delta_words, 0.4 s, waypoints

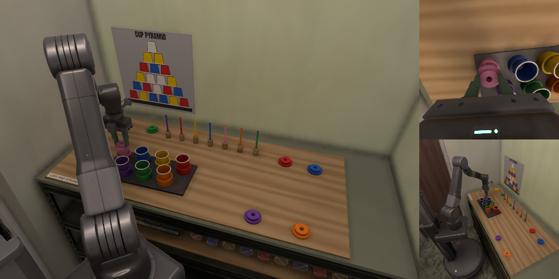R -371 722 950, 0 100 0, 95 0 -32, 39. Base. Camera 826, 0 60 80, 100 1 0

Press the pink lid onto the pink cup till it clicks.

R down 16 near 2 tipaway 0 close 2 B500500500
